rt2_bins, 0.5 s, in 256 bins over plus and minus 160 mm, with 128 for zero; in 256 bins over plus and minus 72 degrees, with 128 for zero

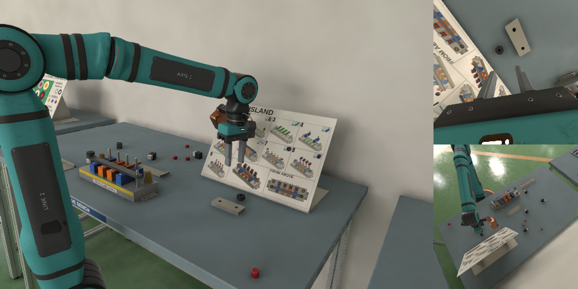R 456 -276 130, 1 1 -100, -86 51 0, 41. Camera -385 -568 469, 88 37 -31, 40 -92 4

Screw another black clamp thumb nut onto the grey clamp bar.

0 129 118 72 128 128 134 159
